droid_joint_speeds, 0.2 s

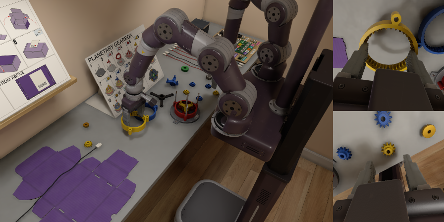R joints 15 11 53 116 1 0 7, 274 -245 69, -1 0 -100, -37 -93 0, 56. L joints 6 38 21 98 -1 22 -11, 450 231 84, 1 1 -100, -9 -100 -1, 74. Torso joints 797. Base. Camera -106 932 948, 37 -64 -67, -83 -55 7

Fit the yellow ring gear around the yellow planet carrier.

[-0.01, 0.01, -0.01, 0.00, 0.00, 0.00, 0.01, 0.41, -0.57, -0.56, 0.06, 0.51, 0.02, 0.00, 0.65, 0.18, 0.000, 0.000, 0.000, 0.00]
